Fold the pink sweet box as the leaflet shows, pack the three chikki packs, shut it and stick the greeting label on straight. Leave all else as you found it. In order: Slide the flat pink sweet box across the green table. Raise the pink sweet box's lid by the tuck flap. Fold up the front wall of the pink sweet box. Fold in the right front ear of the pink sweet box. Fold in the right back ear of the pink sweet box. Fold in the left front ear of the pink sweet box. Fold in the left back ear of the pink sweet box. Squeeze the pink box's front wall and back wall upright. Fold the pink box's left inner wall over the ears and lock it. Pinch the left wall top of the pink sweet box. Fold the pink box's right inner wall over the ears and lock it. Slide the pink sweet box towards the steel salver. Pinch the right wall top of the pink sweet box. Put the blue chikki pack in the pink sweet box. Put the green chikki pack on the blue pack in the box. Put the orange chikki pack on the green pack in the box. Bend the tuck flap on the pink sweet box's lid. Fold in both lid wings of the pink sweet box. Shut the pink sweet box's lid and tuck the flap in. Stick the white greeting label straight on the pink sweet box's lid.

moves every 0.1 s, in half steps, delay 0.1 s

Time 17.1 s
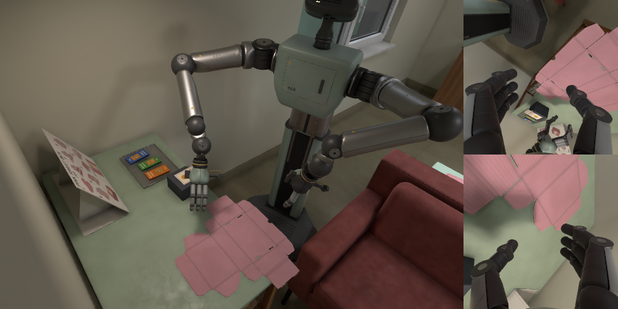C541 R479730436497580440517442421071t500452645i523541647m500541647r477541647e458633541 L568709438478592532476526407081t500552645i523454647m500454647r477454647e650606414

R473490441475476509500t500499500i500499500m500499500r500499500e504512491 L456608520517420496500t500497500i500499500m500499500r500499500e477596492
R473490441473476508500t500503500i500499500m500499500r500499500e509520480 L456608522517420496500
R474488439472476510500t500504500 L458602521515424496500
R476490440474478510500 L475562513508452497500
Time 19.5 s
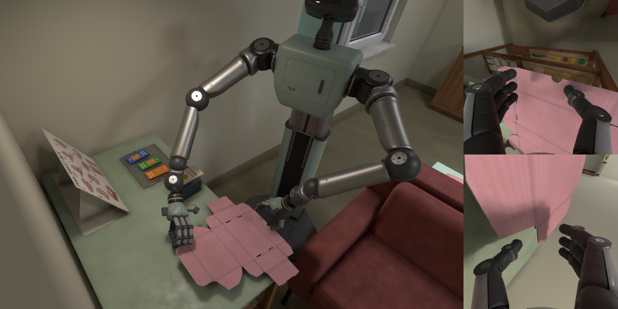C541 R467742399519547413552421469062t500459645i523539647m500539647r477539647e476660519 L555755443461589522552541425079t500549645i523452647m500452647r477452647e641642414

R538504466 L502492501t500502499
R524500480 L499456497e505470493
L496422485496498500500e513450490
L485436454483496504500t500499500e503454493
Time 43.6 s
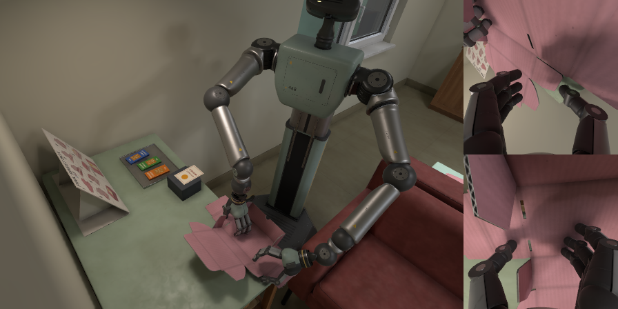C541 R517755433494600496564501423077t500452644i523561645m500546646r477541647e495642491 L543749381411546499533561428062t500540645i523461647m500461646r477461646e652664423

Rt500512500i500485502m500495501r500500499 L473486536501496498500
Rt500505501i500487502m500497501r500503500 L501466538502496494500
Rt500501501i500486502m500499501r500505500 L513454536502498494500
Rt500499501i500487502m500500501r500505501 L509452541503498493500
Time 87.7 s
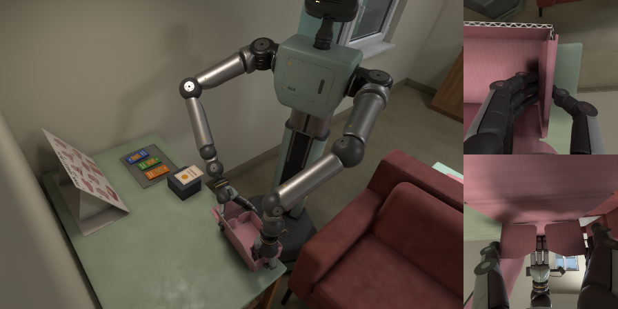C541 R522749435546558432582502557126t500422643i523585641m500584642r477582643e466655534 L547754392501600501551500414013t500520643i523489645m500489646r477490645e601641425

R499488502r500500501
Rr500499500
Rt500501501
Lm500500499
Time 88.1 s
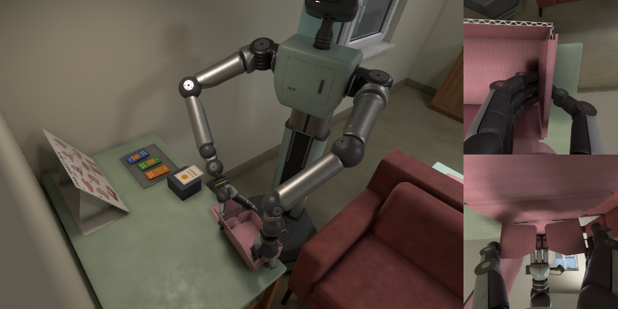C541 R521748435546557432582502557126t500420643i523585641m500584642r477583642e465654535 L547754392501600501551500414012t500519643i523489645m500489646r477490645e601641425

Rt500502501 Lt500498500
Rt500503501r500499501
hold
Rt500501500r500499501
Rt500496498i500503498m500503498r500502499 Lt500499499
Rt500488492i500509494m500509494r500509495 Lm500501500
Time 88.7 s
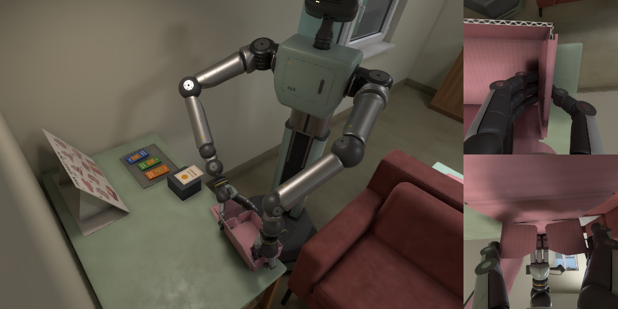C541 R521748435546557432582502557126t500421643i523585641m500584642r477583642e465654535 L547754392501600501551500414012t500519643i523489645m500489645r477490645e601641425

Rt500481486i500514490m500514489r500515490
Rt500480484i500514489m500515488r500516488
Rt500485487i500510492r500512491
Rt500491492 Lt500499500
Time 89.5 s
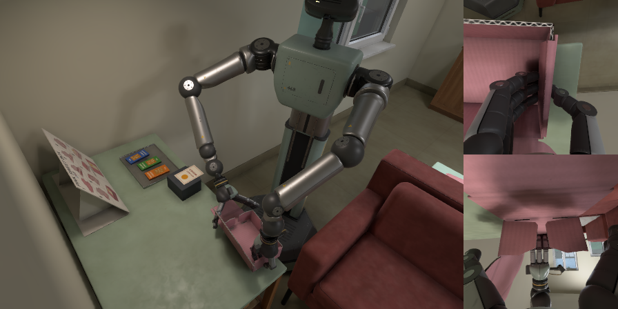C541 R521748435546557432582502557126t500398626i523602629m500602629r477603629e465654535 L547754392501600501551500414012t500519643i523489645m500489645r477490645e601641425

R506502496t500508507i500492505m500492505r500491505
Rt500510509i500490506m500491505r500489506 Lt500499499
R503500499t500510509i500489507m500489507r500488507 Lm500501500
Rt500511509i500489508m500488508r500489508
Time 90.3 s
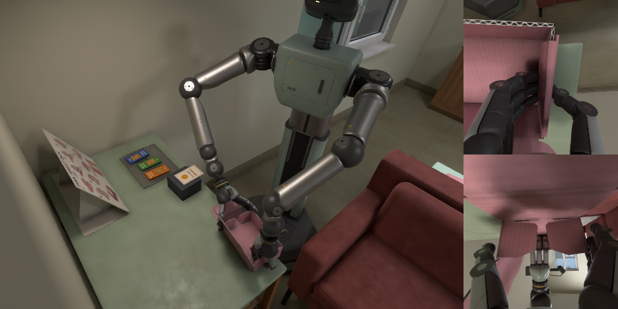C541 R522749434546557432582502557126t500415639i523583641m500582642r477583642e466655534 L547754392501600501551500414013t500520643i523489645m500489645r477490645e601641425

Rt500531511i500485506m500486506r500485506
Rt500528508i500486505m500486505r500486505
Rt500523506i500489504m500485505r500486505 Lt500497499
Rt500514504i500491504m500488505r500489505
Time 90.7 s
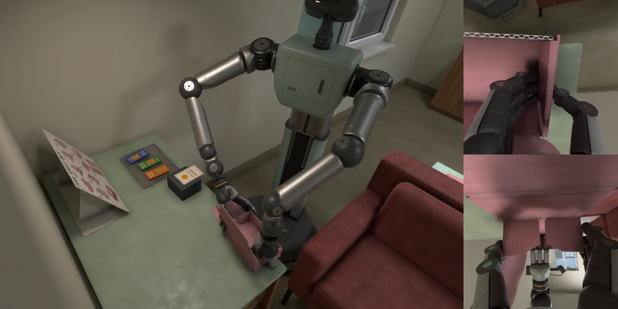C541 R522748434546557432582502557124t500433647i523570646m500575645r477574645e466655534 L547754392501600501551500414013t500521643i523489645m500489645r477490645e601641425

Rt500507503i500496503m500491504r500493504
Rt500500501i500501501m500495503r500497502
R504502500t500498500i500503499m500496502r500498501
Rt500498500i500503499m500497502r500499501 Lt500496499i500501499
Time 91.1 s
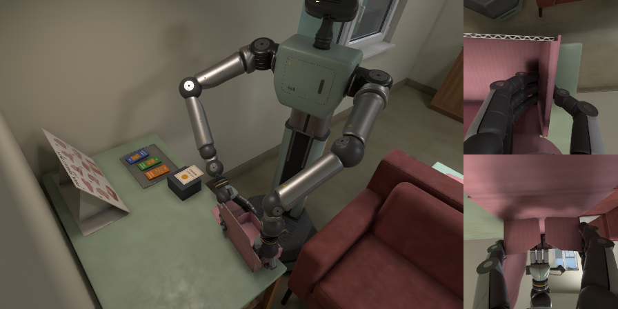C541 R522748434546557432582502557126t500430647i523569648m500575646r477574646e466655534 L547754392501600501551500414014t500521643i523489645m500489645r477490645e601641425

Rt500498499i500503499m500498501
Rt500499499m500497501r500499500
Rm500497501r500499500 Lt500495499
Rt500499500r500500499
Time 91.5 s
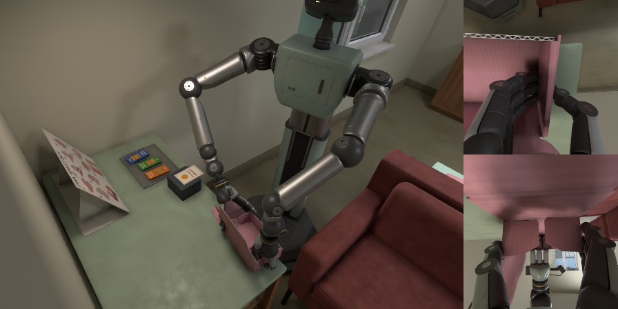C541 R522749434546557432582502557126t500426645i523572647m500575646r477575646e466655534 L547754392501600501551500414014t500521643i523489645m500489645r477490645e601641425

Rm500498501 Li500501500
Ri500501499 Lt500495499
Rm500498501
Rm500498501r500500501
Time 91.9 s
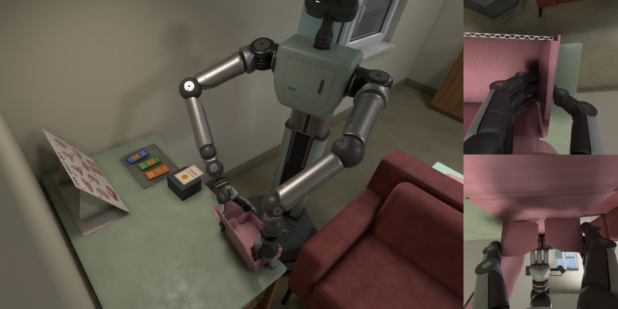C541 R522749434546557432582502557126t500422644i523573647m500576646r477575645e466655534 L547754392501600501551500414013t500520643i523489645m500489646r477490645e601641425

Ri500501500
Rt500501500m500499500r500499500
R506498502t500500499i500499500m500499500r500499500 Lt500495498
Rt500499500i500499500m500501500
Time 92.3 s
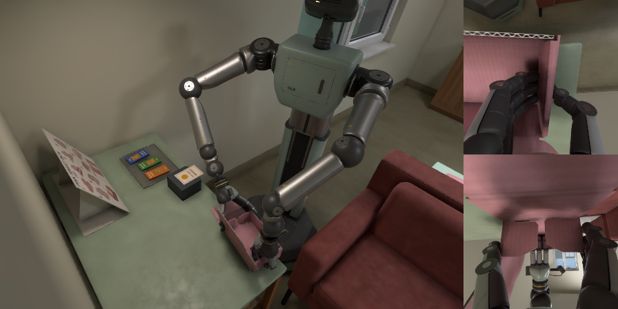C541 R522749434546557432582502557126t500422644i523574647m500577645r477576645e466655534 L547754392501600501551500414013t500520643i523489645m500489646r477490645e601641425

Rt500499500i500501500m500501500r500501500 Lt500495498
R503498499i500502499m500501499r500501500
Rt500501500i500503499m500501499r500501500
Rt500497498i500506497m500505497r500504498
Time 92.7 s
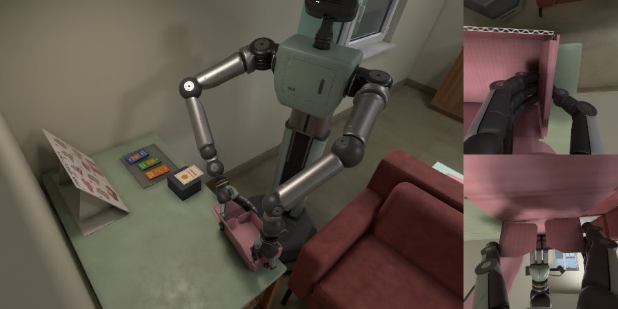C541 R522749434546557432582502557126t500419643i523574646m500578644r477579644e466655534 L547754392501600501551500414012t500519643i523489645m500489646r477490645e601641425

Rt500497497m500505497r500504497
Rt500498498m500503498
Rt500500499m500500499r500500499
Ri500501499m500498501r500499501
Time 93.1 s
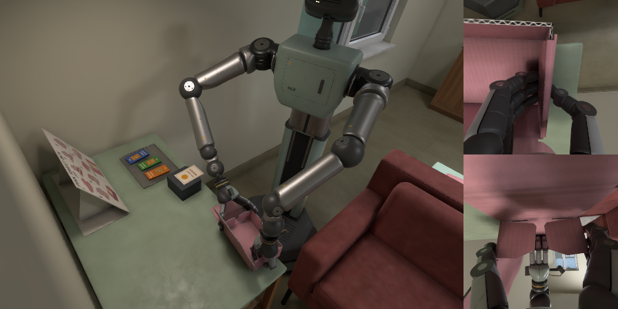C541 R522749434546557432582502557126t500417640i523579644m500583642r477582642e466655534 L547754392501600501551501414011t500518643i523489645m500489646r477490645e601641425

Rr500498501 Lt500497499
Rt500502501i500499500 Lt500498499m500501499
R503500499t500499500
R503502497t500510505i500494503m500495503r500494503
R504504495t500521508i500488505m500489504r500488505 Lt500499499
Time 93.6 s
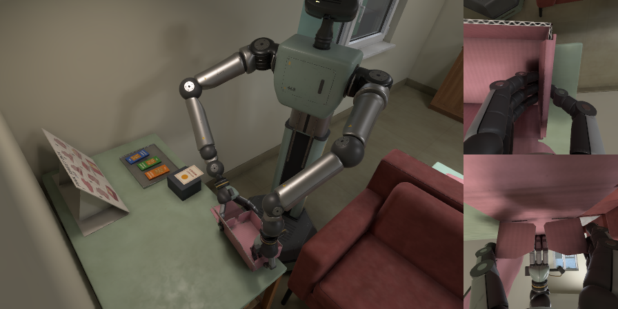C541 R523749434546557432582502557126t500417640i523579643m500581643r477581642e466655534 L547754392501600501551500414011t500518643i523489645m500489645r477490645e601641425

R506504496t500526509i500486505m500486505r500486506
Rt500518506i500491503m500489504
Rt500511504i500490504m500492504r500491504 Lt500497499m500501500
Rt500505502i500493503m500495503r500495502
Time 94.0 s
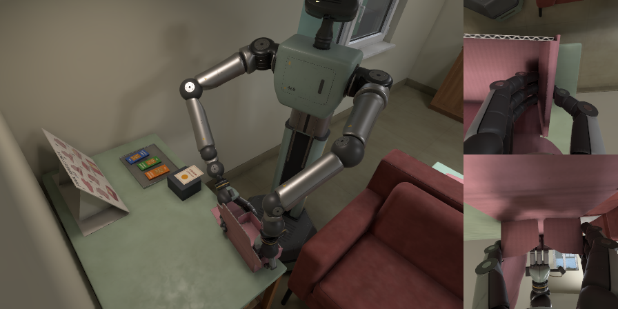C541 R523749433546557432582502557126t500429646i523572647m500573646r477572647e467656533 L547754392501600501551500414013t500521643i523489645m500490645r477490645e601641425

Rt500501501i500495502m500497502r500498501 Lt500496499
Rt500499500i500496501m500498501r500500501
Rt500498500i500497501m500499501r500501500 Lt500495499
Rt500498499r500501500
Ri500498501m500499500
Rt500499500i500499501m500499500 Lt500495499
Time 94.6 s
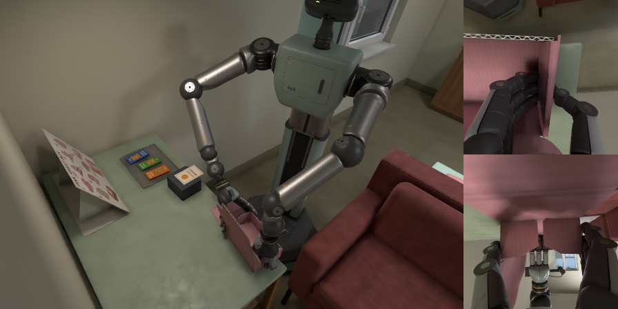C541 R523749433546557432582502557126t500424644i523572647m500575646r477574647e467656533 L547754392501600501551500414013t500521643i523489645m500490645r477490645e601641425

Ri500499500m500500499r500501499
Lt500494498
Rt500502501i500499500
hold
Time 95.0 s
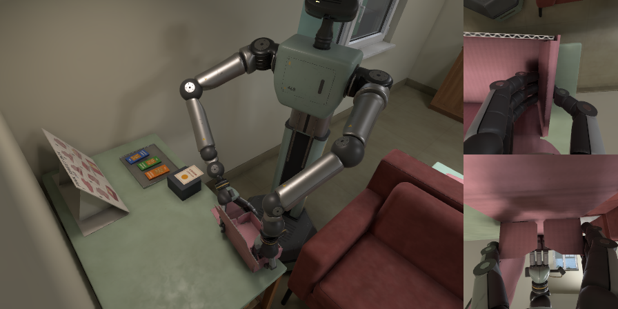C541 R523749433546557432582502557126t500420643i523573647m500575645r477575646e467656533 L547754392501600501551500414013t500520643i523489645m500489645r477490645e601641425

Rm500500501r500499501
hold
Lt500502501i500497501m500497501r500500501
L503498503t500503502r500501502
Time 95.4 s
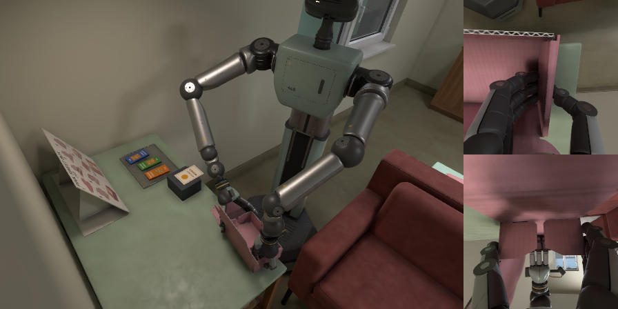C541 R523749433546557432582502557126t500420643i523573646m500577645r477577646e467656533 L547754392501600501551500414013t500520643i523489645m500489645r477490645e601641425

L504498502
L505498498t500497499i500500501m500501500r500500499
Lt500486495i500506498m500507498r500506497
Lt500476490i500512496m500512496r500511495
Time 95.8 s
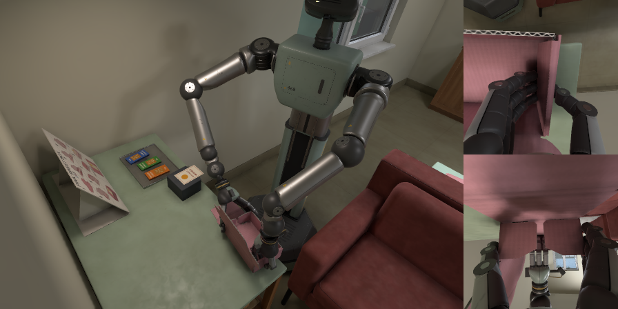C541 R523749433546557432582502557126t500420643i523573646m500577646r477576646e467656533 L547754392501600501551501414018t500523645i523486646m500487646r477489647e601641424

Lt500475488i500513494m500513494r500513494
Lt500478490i500511496m500511495r500511495
Lm500511496r500511496
hold
R503500499 Li500510496
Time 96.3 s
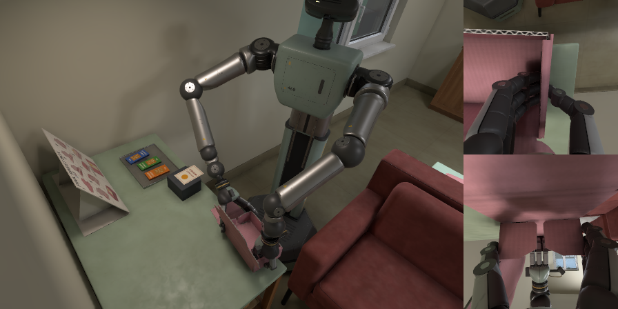C541 R523750433546557432582502557126t500420643i523573646m500577646r477577646e467656533 L548754391501600501551500414004t500515642i523492645m500493645r477494645e601641424

L500498504
hold
L500498504498498499500
L500498504496496498500
L500502504496494498500
L500508504496496498500
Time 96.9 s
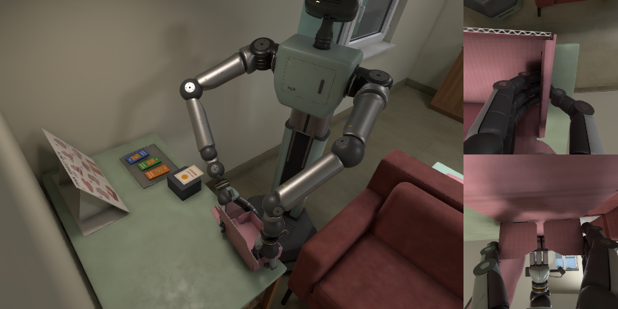C541 R523750433546557432582502557126t500420643i523573646m500577646r477577646e467656533 L548754391502600499553499415004t500515643i523493645m500494645r477494645e601641425

L500512504496500498500
L500516504496500498500
L500522504497500497500
L500528504497500497500
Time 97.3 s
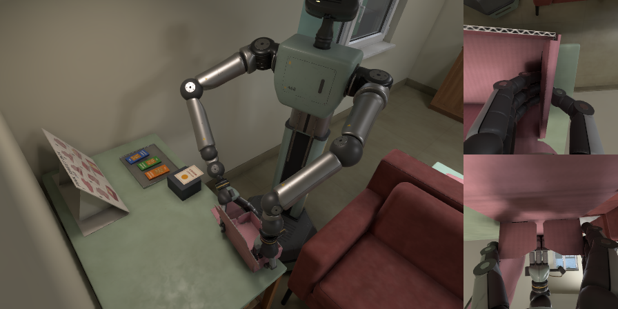C541 R523749433546557432582502557126t500420643i523573647m500577646r477576646e467656533 L548755391503600496554495416003t500515643i523494644m500494645r477494645e600642425

L502530505493500495500
L502530505490500493500
Rm500499500 L502530505489500491500
L502530505491500492500
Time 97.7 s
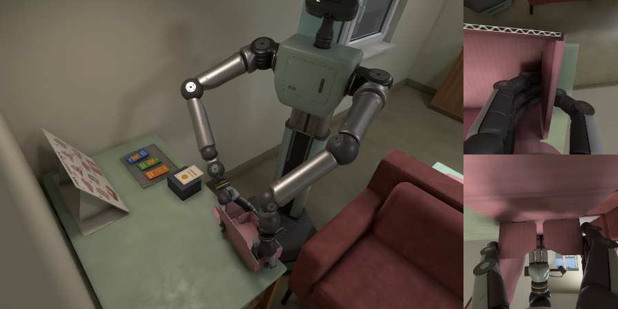C541 R523749434546557432582502557126t500420643i523573647m500576646r477576646e467656533 L548755391507599490554488417003t500516643i523494643m500495644r477495644e597642427

Rt500502501m500499500 L503526503497500497500
L504518502508500506500
L504512502516500509500
L504508502518500510500
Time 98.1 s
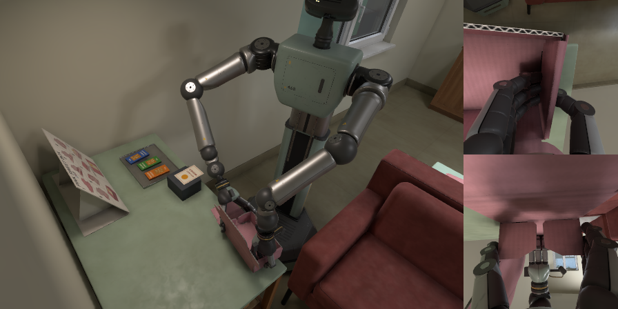C541 R523750433546557432582502557126t500420643i523573647m500576646r477576646e467656533 L547755391507599490554488417004t500516643i523495643m500495644r477495644e597642427

L504502502516500509500
L502500501512500507500
L501498503508500506500
hold
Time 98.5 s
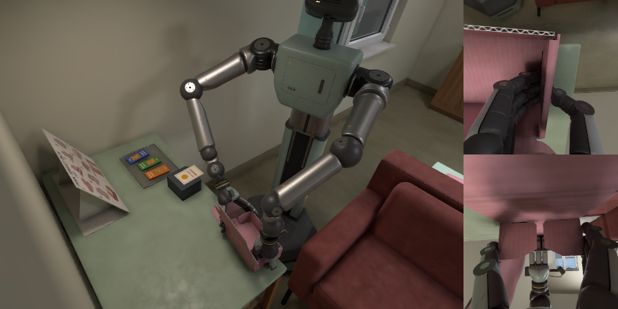C541 R523750433546557432582502557126t500420643i523573647m500576645r477576646e467656533 L548754391502600499554499416004t500515642i523494644m500494645r477494645e600642425

hold
Lt500484493i500507497m500508496r500508496
Lt500494498i500502499m500503499r500503499
Lt500501500i500499500m500499500r500499500
hold
Li500499500m500499500r500499500
Lt500500499i500499500m500499500r500499500
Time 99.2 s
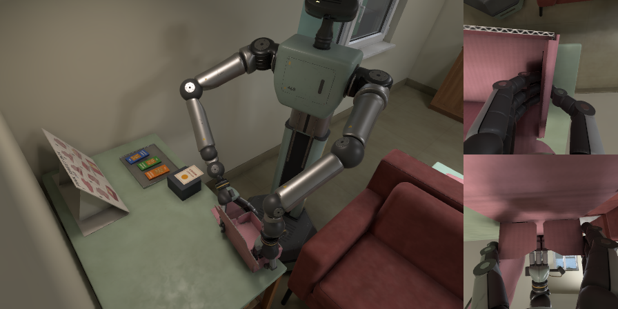C541 R523750433546557432582502557126t500420643i523573647m500576645r477576646e467656533 L548754391501600500554500416007t500517643i523492645m500493645r477493645e601642425

Lt500502500i500497500m500497500r500497500
Lt500506500i500492500m500491500r500491500
L504500502t500508501i500490501m500486500r500485500
Lt500509502i500491502m500487501r500485501
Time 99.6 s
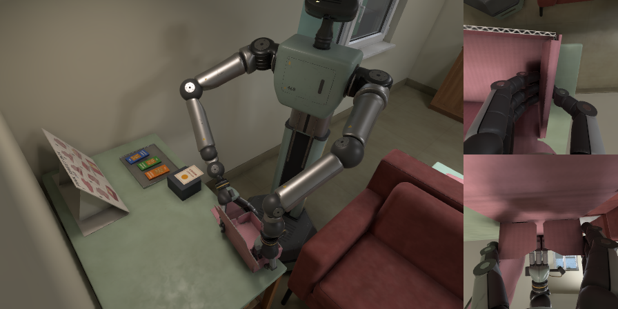C541 R523750433546557432582502557126t500420643i523573647m500576645r477576646e467656533 L547754391501600501554500416013t500520643i523489645m500489645r477489645e601642425

Lt500505502i500492502m500493501r500493501
L504498500t500501501i500494501m500499501r500499501
L505498498t500498501i500496501
L505496498t500497500
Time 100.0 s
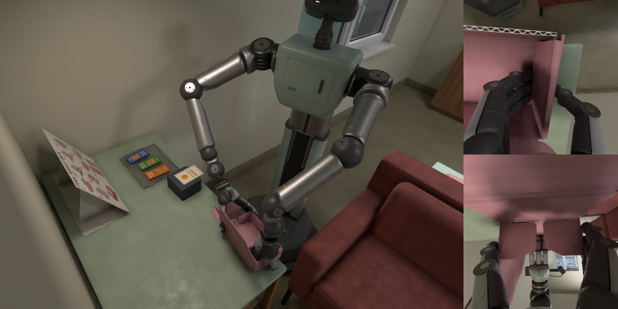C541 R523750433546557432582502557126t500420643i523573647m500576645r477576646e467656533 L547755391501600501554500416032t500527645i523478647m500478646r477477646e601642425

L505496498t500497500i500501500
L505496498t500497500i500502500
L505496498m500502500r500502500
hold
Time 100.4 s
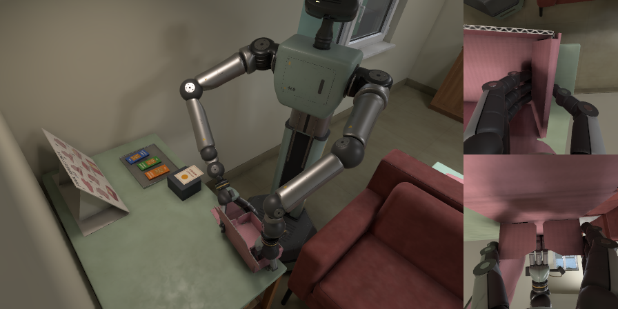C541 R523750433546557432582502557126t500420643i523573647m500576646r477576646e467656533 L548754391501600501554500416029t500524645i523477647m500478647r477478647e601642425

Li500502499r500501500
hold
hold
L509498504494502515500t500496500r500504500e559506473
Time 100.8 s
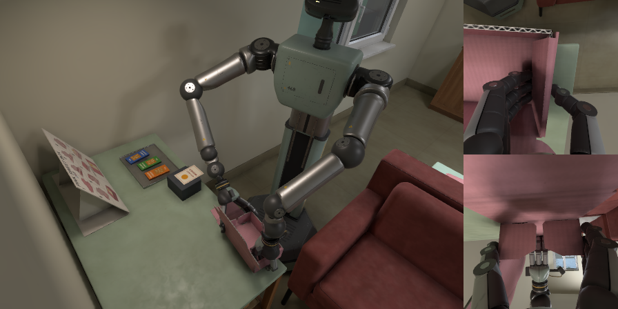C541 R523750433546557432582502557126t500420643i523573647m500576646r477576646e467656533 L548754390501600501554500416027t500523645i523478647m500478647r477478647e601641424

L512496503487504531500t500497499i500502499m500503499r500502499e615506449
L515494500485502539500t500488496i500506498m500507498r500506498
L512494503485502539500t500481491i500511496m500511496r500510496
L509494504485502539500t500478489i500513496m500513495r500512496
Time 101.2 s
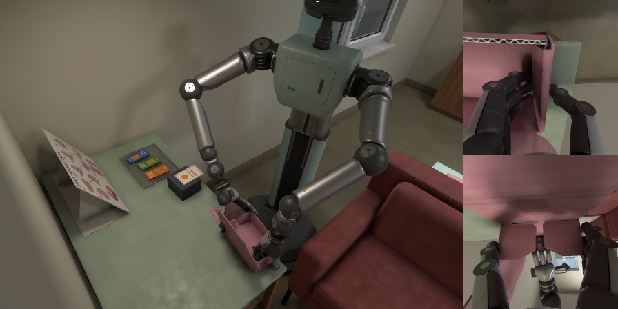C541 R523750433546557432582502557126t500420643i523573647m500576646r477576646e467656533 L549753390483598493553503415021t500519644i523479646m500481646r477482646e621642417

L507496505485504539500t500486493i500509498m500508497r500507498
L505496509486504538500t500492498i500504501m500504500
L506496507487502536500t500493498i500503501m500502500r500502500
L504498506492502525500t500494498i500502501m500502500r500501500
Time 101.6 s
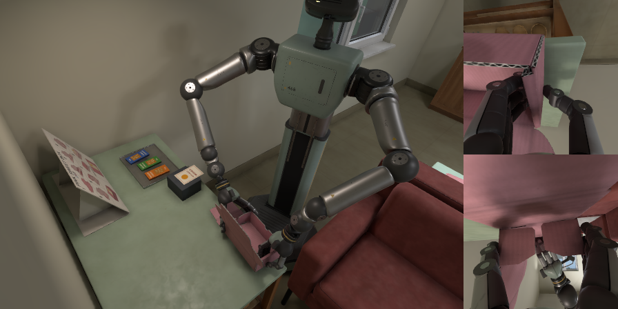C541 R523750433546558432582502557126t500420643i523572647m500576645r477577645e467656533 L550752390457589483550508414005t500511641i523487644m500488644r477489644e643645415

Lt500495498i500500501m500501500
L500500504t500498500i500499502m500500501r500500501
Lt500500501i500497502m500499501r500499501
Lt500498500i500498502
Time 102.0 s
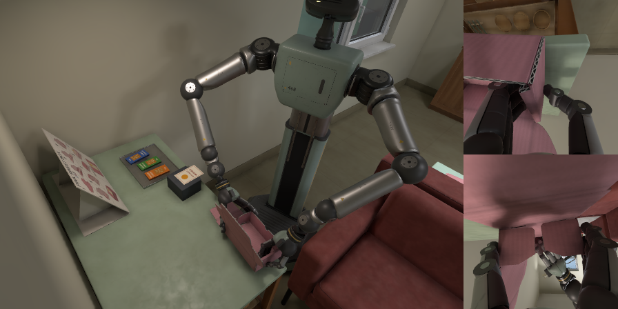C541 R523750433546557432582502557126t500420643i523572647m500576645r477577645e467656533 L551751390448583480548510413007t500512643i523487645m500488645r477489645e649647416

Lt500489495i500502500m500505498r500504499
Lt500480489i500508497m500510496r500509496
Lt500478488i500510497m500511496r500510496
Lt500478488i500511496m500511496r500510496
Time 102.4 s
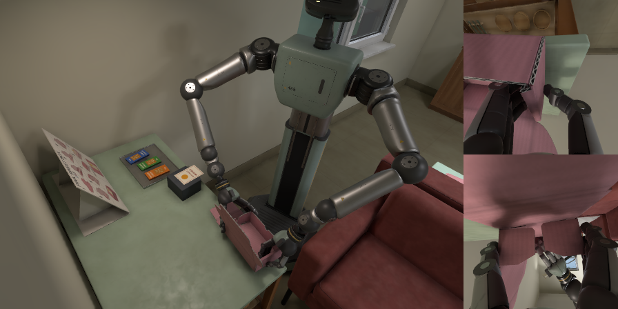C541 R523750433546557432582502557126t500420643i523572647m500576645r477577645e467656533 L551751391448583480548510413005t500511643i523487645m500489645r477490645e649647416

hold
hold
L501502503i500510497
hold
L500504504
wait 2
L501506503
R499498502 L501508503
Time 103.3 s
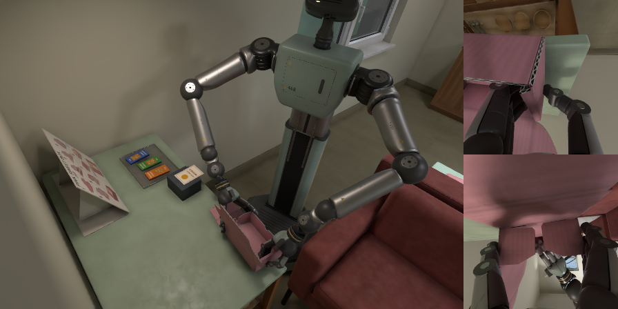C541 R523750433546557432582502557126t500420643i523572647m500576645r477577645e467656533 L551751391448583480548510413003t500511643i523488645m500490645r477490645e649647416

R492496514 L501510503499500497500
R484494528 L501510503
R480490537 L503510503501500498500
R484484537t500500499i500506497m500503498r500502498 L503510503501500498500
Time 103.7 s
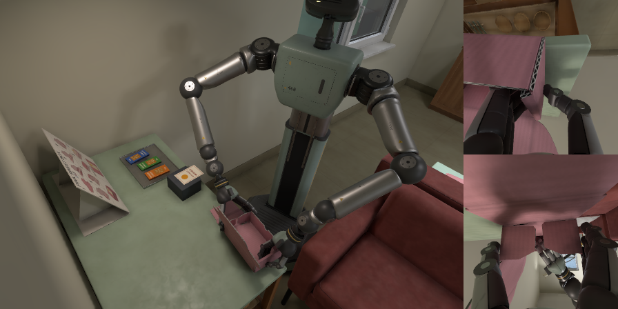C541 R521749436546557432582502557126t500421643i523572647m500576646r477576646e466655536 L550752390449584481549510413004t500511643i523489644m500490645r477490645e648647416

R489476535t500499499i500506498m500502499
R490472533t500498499i500505498m500503499r500503498 L505508504
R495482522 Li500508499r500511496
hold
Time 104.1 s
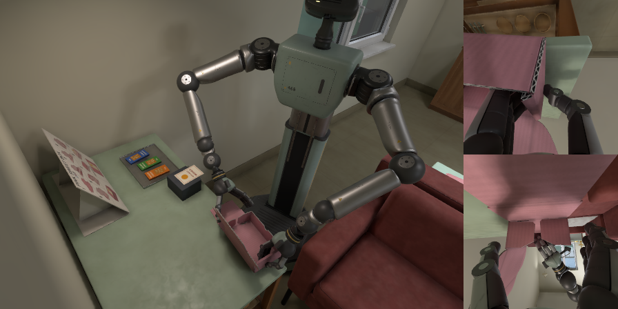C541 R518745443546557432582502557126t500421643i523578645m500578645r477577644e462651543 L550753391449584482549511413003t500511643i523489644m500490645r477490645e647647416

R502498501
hold
hold
hold
R510478487512516492500t500507502i500496502m500494502r500497501e498488488
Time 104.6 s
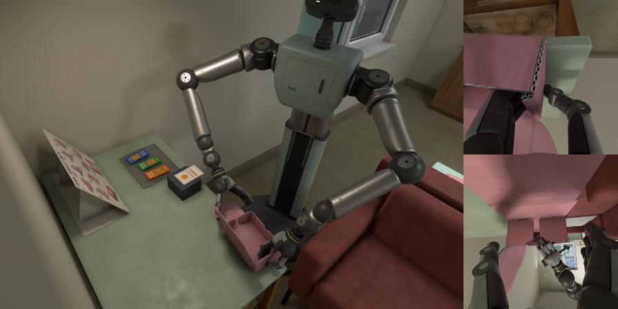C541 R518744444546557432582502557126t500420642i523578645m500579644r477578644e462651544 L550753391449584482549511413004t500511643i523489644m500490645r477490646e647647416

R520456474524534484500t500511502i500492502m500490502r500494502e496474479
R526444465529540482500t500513502i500489502m500488502r500491502e497470471
R526446465531540483500t500507501i500490501m500490501r500491502e502476466
R523446466531540483500t500503500i500490500m500491500r500490501e505474459 Li500507499r500511494
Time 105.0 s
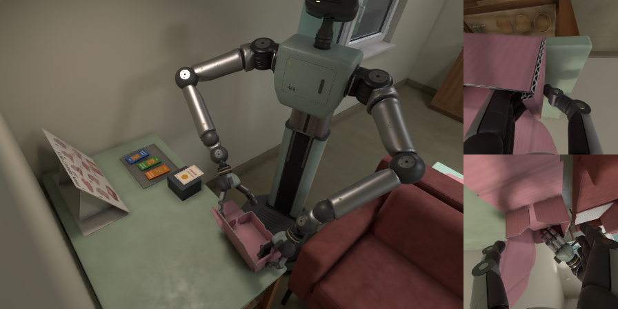C541 R522736438536565433592485535119t500431645i523569647m500568647r477571646e461647541 L550753391449584482549511413004t500511643i523489644m500490645r477491646e647647416

R523446466531540483500t500504500i500490500m500490500r500490500
R522450464531540483500t500508500i500489500m500489500r500489500
R524458460531540483500t500508500i500489500m500489500r500489500
R522476455529540482500t500508500i500489500m500489500r500489500
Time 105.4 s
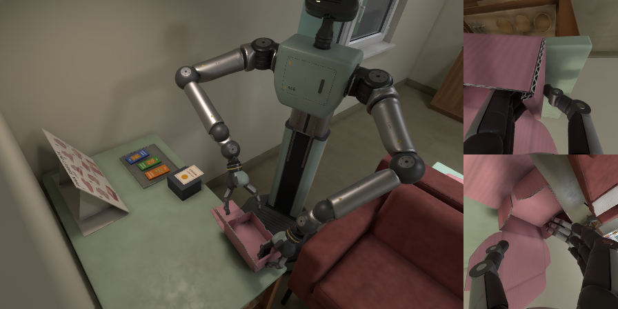C541 R526725431526575440595469501101t500437645i523556647m500555647r477558647e463641530 L550753391449584482549511413004t500511643i523489644m500490645r477491645e647647416

R520492448530542480500t500508500i500489500m500489500r500488500
R516508444532540481500t500508500i500489500m500489500r500488500
R515516439531540483500t500509500i500488500m500488500r500488500e559500414
R514522436531540483500t500510500i500488500m500488500r500489500
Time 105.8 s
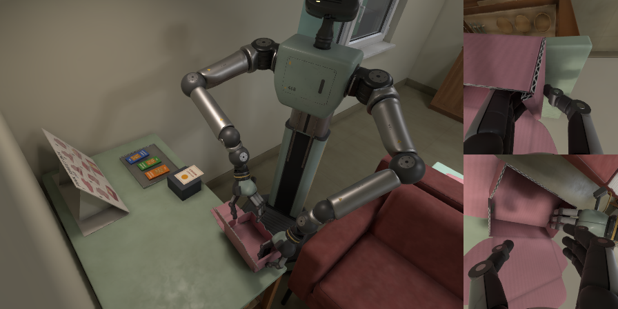C541 R530725419520585451585460465080t500445645i523543647m500542647r477544647e471640514 L550753391449584482549511413003t500511643i523489644m500490645r477491645e647647416

R515522435531540483500t500510500i500488500m500488500r500489500
R513524438529540482500t500511500i500495500m500495500r500490500
R515524439527538483500t500510500i500495500m500495500r500495500 Li500506500r500512494
R518528447523530488500t500510500r500496500
